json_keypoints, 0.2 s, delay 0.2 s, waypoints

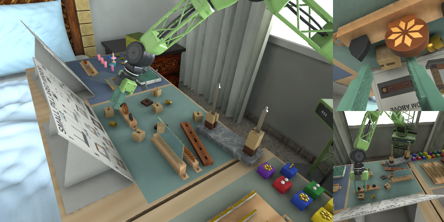R 1124 -87 50, 48 19 -86, -36 93 1, 49. Base. Camera 957 686 585, -6 -80 -59, -100 4 4
{"arm": {"points": [1066.6, -109.4, 152.6, 1136.5, -118.6, 49.7, 1111.8, -54.6, 50.0]}, "base": [0.0, 0.0, 0.000]}

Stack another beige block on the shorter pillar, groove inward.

{"arm": {"points": [1083.0, -103.4, 123.7, 1153.0, -112.4, 20.7, 1128.2, -48.4, 21.2]}, "base": [-0.3, 0.4, 0.000]}
